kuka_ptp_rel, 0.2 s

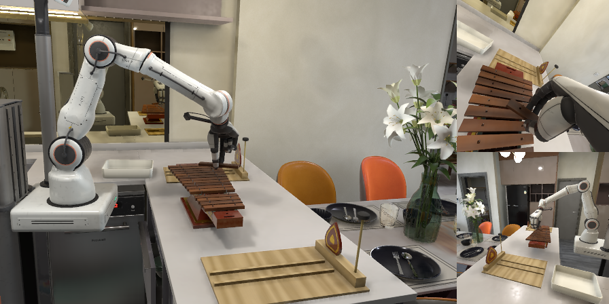R joints 2 13 105 26 70 -118, 580 132 184, 2 4 -100, 27 96 4, 19, tips 21 46 176, 33 87 177, 9 87 177, -15 60 80, -31 60 73. Torso joints 585. Base. Camera 444 -1320 589, 12 96 -24, 99 -11 5

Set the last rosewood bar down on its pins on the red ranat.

PTP_REL {A1 5.37, A2 1.71, A3 -2.65, A4 -5.43, A5 9.77, A6 -11.85}
GRIP(4.7)
